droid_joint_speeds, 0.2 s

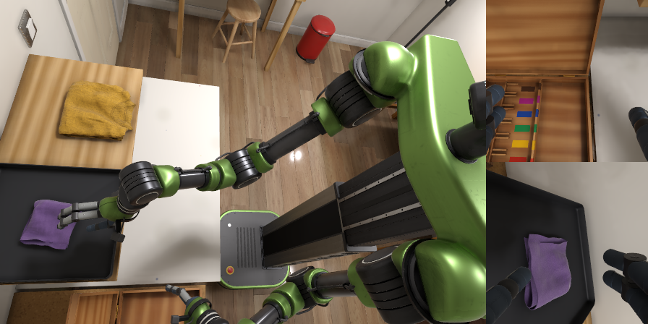R joints -24 38 88 4 -104 16, 747 65 1253, 84 25 -49, 51 -4 86, 71, tips 0 -45 146, 12 44 147, -12 43 147. L joints 24 -3 126 51 -102 68, 518 289 1119, 64 2 -77, -5 -100 -7, 124, tips 0 71 146, 12 -69 147, -12 -69 147. Torso joints 777. Base. Camera 535 216 2041, -24 -40 -89, -97 3 25

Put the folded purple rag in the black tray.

[-0.06, -0.40, 0.74, -0.08, -0.01, 0.07, 0.41, 0.000, -0.009, 0.000, 0.000, 0.008, 0.000, 0.000, 0.008, 0.000, 0.00, 0.00, 0.00, 0.00, 0.00, 0.00, 0.00, 0.000, 0.000, 0.000, 0.000, -0.008, -0.001, 0.000, -0.008, -0.001, 0.000, 0.000, 0.000, 0.00]
